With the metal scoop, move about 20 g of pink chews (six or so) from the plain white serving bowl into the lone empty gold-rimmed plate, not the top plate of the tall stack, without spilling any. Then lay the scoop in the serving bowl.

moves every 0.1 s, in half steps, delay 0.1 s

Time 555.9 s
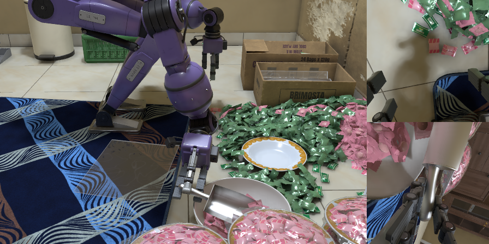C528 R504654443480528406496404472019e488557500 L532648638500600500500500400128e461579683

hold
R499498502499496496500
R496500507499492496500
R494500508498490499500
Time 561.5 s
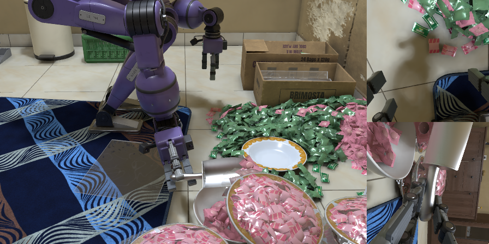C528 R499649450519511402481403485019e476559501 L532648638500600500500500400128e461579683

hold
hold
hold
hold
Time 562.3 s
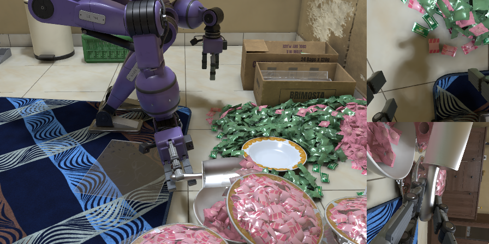C528 R499649450519511402481403485019e476559501 L532648638500600500500500400128e461579683

hold
hold
hold
hold
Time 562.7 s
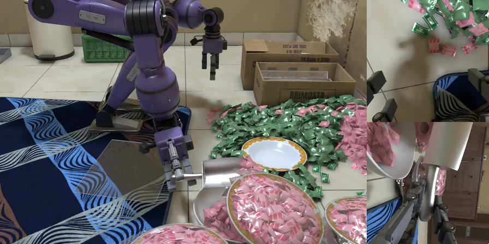C528 R499649450519511402481403485019e476559501 L532648638500600500500500400128e461579683

hold
hold
hold
hold
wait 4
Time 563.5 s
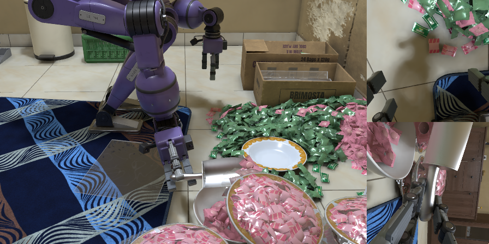C528 R499649450519511402481403485019e476559501 L532648638500600500500500400128e461579683

hold
hold
hold
hold
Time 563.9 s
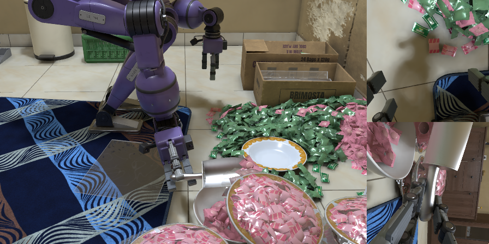C528 R499649450519511402481403485019e476559501 L532648638500600500500500400128e461579683

hold
hold
hold
hold
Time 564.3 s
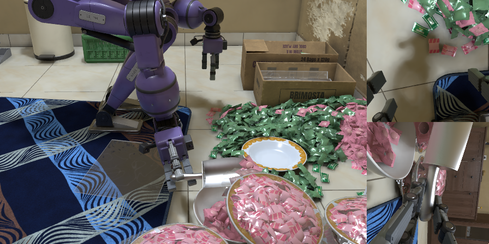C528 R499649450519511402481403485019e476559501 L532648638500600500500500400128e461579683

hold
hold
hold
hold
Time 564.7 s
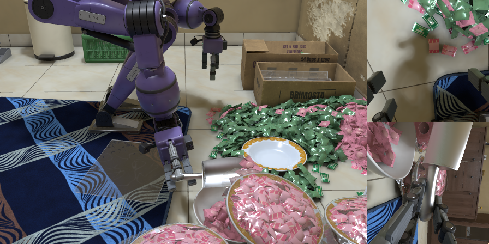C528 R499649450519511402481403485019e476559501 L532648638500600500500500400128e461579683

hold
hold
hold
hold
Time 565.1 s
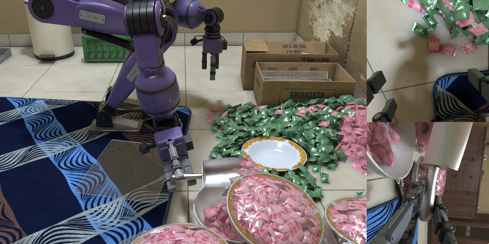C528 R499649450519511402481403485019e476559501 L532648638500600500500500400128e461579683

hold
hold
hold
hold
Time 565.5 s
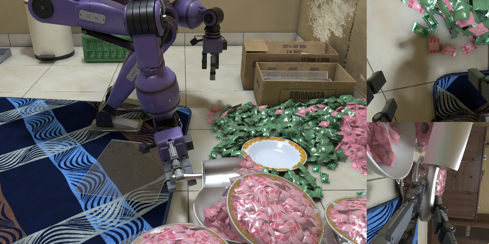C528 R499649450519511402481403485019e476559501 L532648638500600500500500400128e461579683

hold
hold
hold
hold
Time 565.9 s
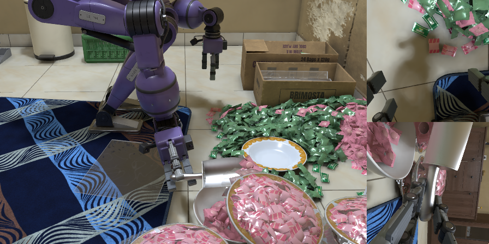C528 R499649450519511402481403485019e476559501 L532648638500600500500500400128e461579683

R500498494499506498500
R501498487500510500500
R502498483501512502500
R502498485502512501500e517494494
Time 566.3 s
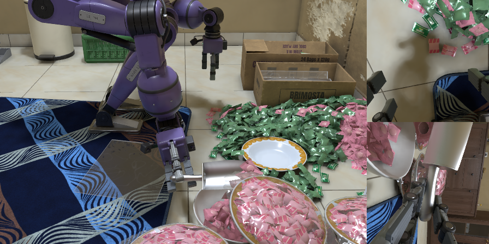C528 R499649448514512402482403486019e477558501 L532648638500600500500500400128e461579683

R503498487502512501500
R505498486500512500500
R503500487500512500500
R503502489501512502500
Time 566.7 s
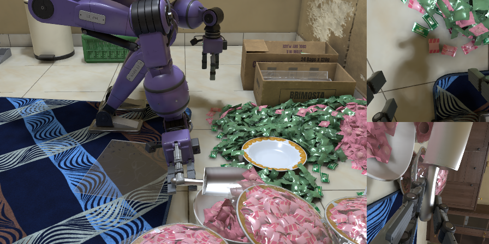C528 R500649445505513401484402486019e480558500 L532648638500600500500500400128e461579683

R504502491501510502500
R504504493502510499500
R503504495502510499500
R503504495501510502500
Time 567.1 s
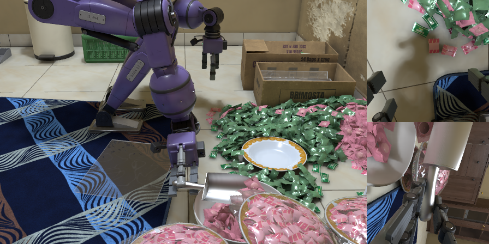C528 R501650443497515401485402485019e482558501 L532648638500600500500500400128e461579683

R503504495501510502500
R503506495502510501500
R505506495502510501500
R505506495502510501500
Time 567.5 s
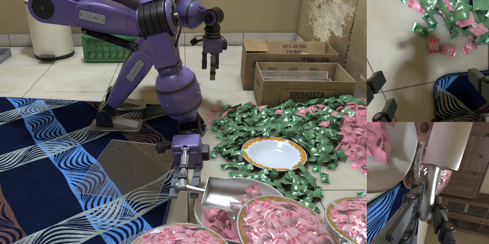C528 R501651442489517402487402485019e484559502 L532648638500600500500500400128e461579683

R505504495502510501500
R505504495501510502500
R503502497500506500500
hold
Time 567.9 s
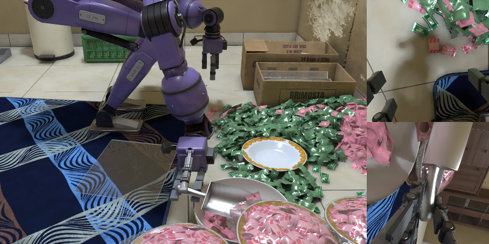C528 R502652441482518403488402484019e487561504 L532648638500600500500500400128e461579683

R499498498
hold
hold
hold
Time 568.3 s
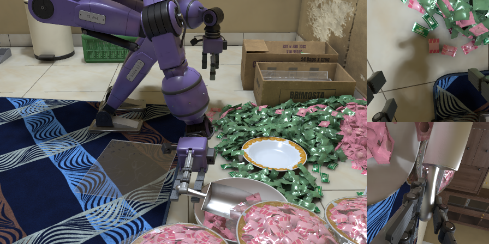C528 R502652440482518403488402484019e487561504 L532648638500600500500500400128e461579683

hold
hold
hold
hold
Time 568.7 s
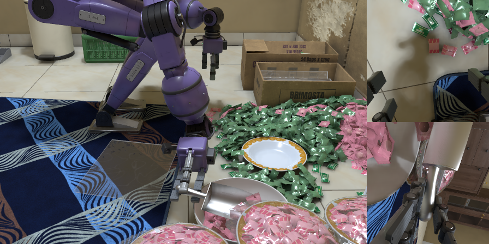C528 R502652441482518403488402484019e487561504 L532648638500600500500500400128e461579683

hold
hold
hold
hold
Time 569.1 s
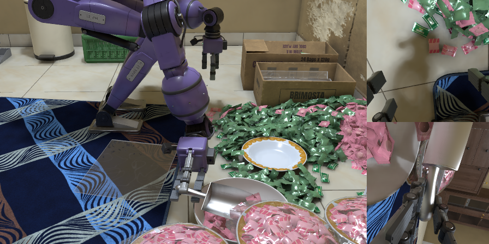C528 R502652441482518403488402484019e487561504 L532648638500600500500500400128e461579683

hold
hold
hold
hold
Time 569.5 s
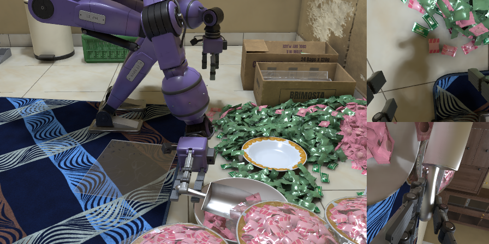C528 R502652441482518403488402484019e487561505 L532648638500600500500500400128e461579683

hold
hold
R498500501501502502500
R496502501502502506500
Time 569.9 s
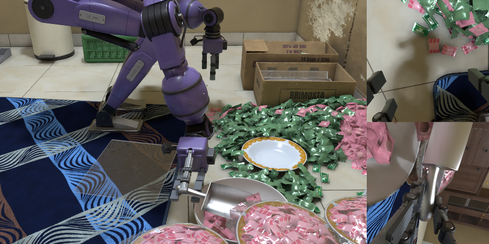C528 R502652441482518403489402484019e487561505 L532648638500600500500500400128e461579683

R496502501504504507500
R496502501504504507500
R496500499503502505500
R494502502503502505500
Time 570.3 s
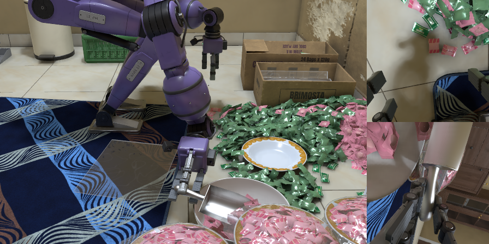C528 R501653441478520404495402481019e488561504 L532648638500600500500500400128e461579683

R496502501504502507500
R498502501504502507500
R498502501502500506500
R499502502502500506500
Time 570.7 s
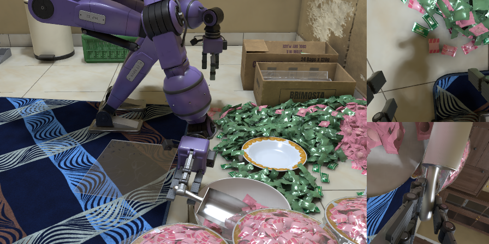C528 R500654441476522405501403477019e488560504 L532648638500600500500500400128e461579683

R499502504503498505500
R499502502503498505500
R499502502503498505500
R499502502503500505500
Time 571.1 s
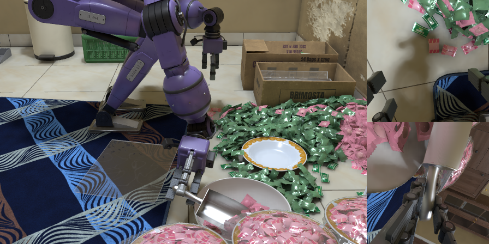C528 R500654441476523406506403475019e488560504 L532648638500600500500500400128e461579683

R498500501501500504500
hold
R501500502
hold
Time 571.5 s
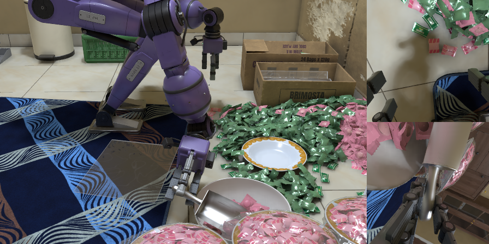C528 R500654442476524406509404474019e488560503 L532648638500600500500500400128e461579683

hold
R500500500
hold
hold
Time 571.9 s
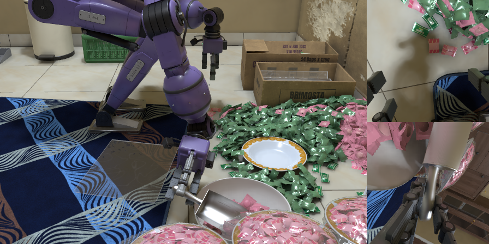C528 R500655442476524406509404474019e488560504 L532648638500600500500500400128e461579683

hold
hold
hold
hold
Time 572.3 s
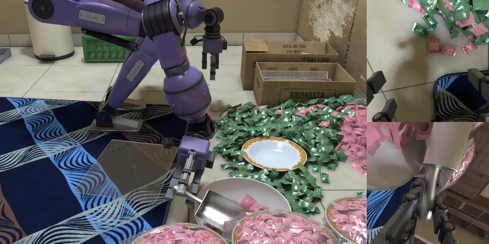C528 R500655442476524406509404474019e488560504 L532648638500600500500500400128e461579683

hold
hold
hold
hold
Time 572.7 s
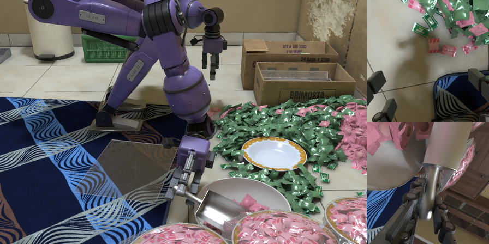C528 R500655442476524406509404474019e488560504 L532648638500600500500500400128e461579683

hold
hold
hold
hold
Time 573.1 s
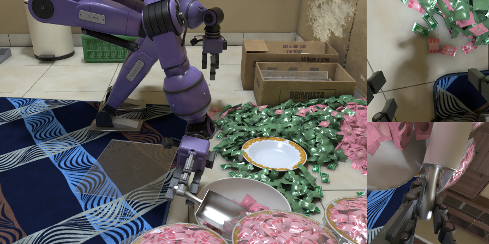C528 R500655442476524406509404474019e488560504 L532648638500600500500500400128e461579683

R501500502500496500500
R499500504500494500500
R497498505498492501500
R497498505498492501500
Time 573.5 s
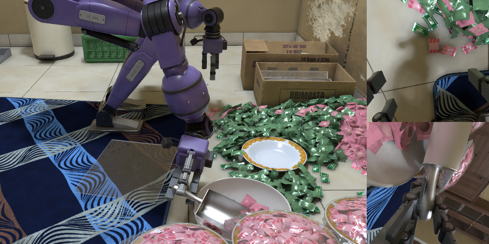C528 R500654442478524405510404474019e487560503 L532648638500600500500500400128e461579683

R497500505498492501500
R499500504498492501500
R500500506498492501500
R500498506498492501500
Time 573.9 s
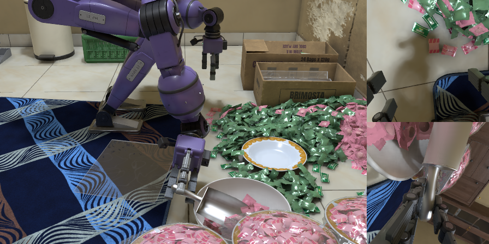C528 R499654443484522404513404476019e486560503 L532648638500600500500500400128e461579683

R500498506498492501500
R499498504498492501500
R499498504498492501500
R499498504498492499500
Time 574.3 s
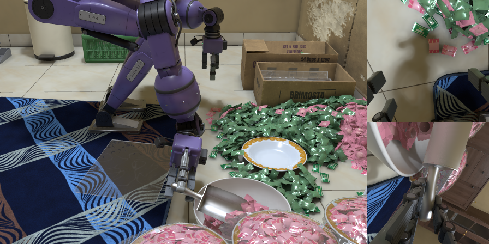C528 R499654445490521403515404478019e484559502 L532648638500600500500500400128e461579683

R497498505496492499500
R499498504496492499500
R499498504
R501498502500498500500
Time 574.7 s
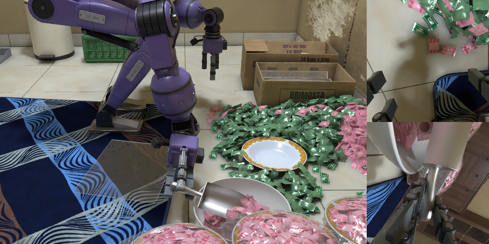C528 R499654446496519402516403481019e483560503 L532648638500600500500500400128e461579683

hold
hold
hold
hold
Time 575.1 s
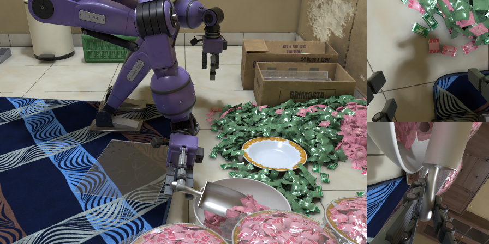C528 R499654446496519402516403480019e483560502 L532648638500600500500500400128e461579683

hold
hold
hold
hold
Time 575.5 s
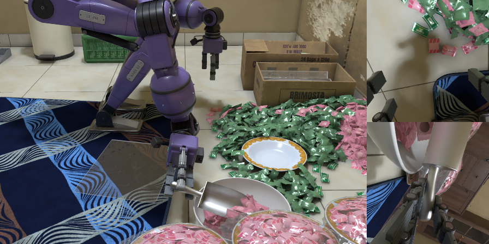C528 R499654446496519402516403480019e483560502 L532648638500600500500500400128e461579683

hold
hold
hold
hold
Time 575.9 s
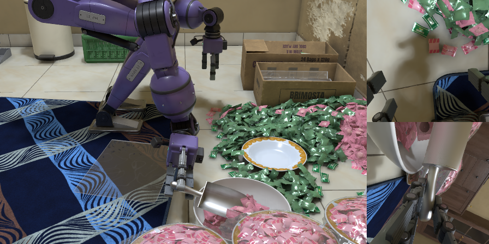C528 R499654446496519402516403480019e483560502 L532648638500600500500500400128e461579683

hold
hold
hold
hold
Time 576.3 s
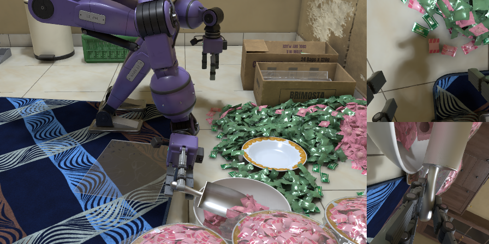C528 R499654446496519402516403480019e483560502 L532648638500600500500500400128e461579683

hold
hold
R498498501497498495500
R497496503496494491500
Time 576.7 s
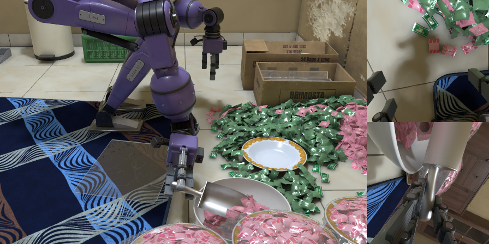C528 R499654446497519402516403481019e483560502 L532648638500600500500500400128e461579683

R495496505495494489500
R497496505495494489500
R497498503495494489500
R497498503495494489500
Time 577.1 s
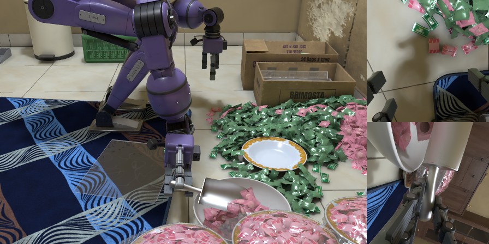C528 R498653447502515401509402485019e481561503 L532648638500600500500500400128e461579683

R497496505496494491500
R497496505495494489500
R497494503495494489500
R499492504495494489500
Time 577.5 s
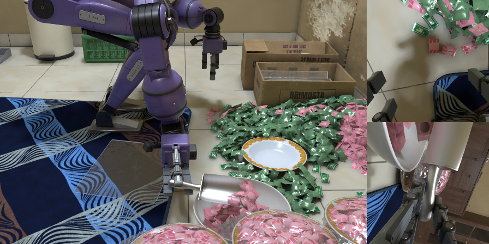C528 R498652448508512401502401488019e480562505 L532648638500600500500500400128e461579683

R499490504495494487500
R499490504494494485500
R499488504492496486500
R497486505492496486500e502502506
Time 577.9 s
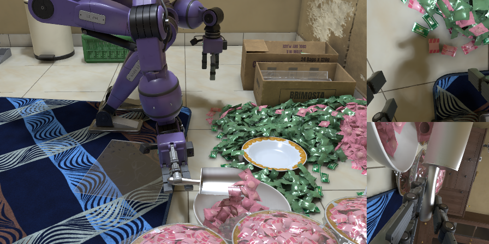C528 R497650448514506401493401492019e478563505 L532648638500600500500500400128e461579683

R497484505494496485500
R501482502494496485500
R501484504493498487500
R501488504493498487500
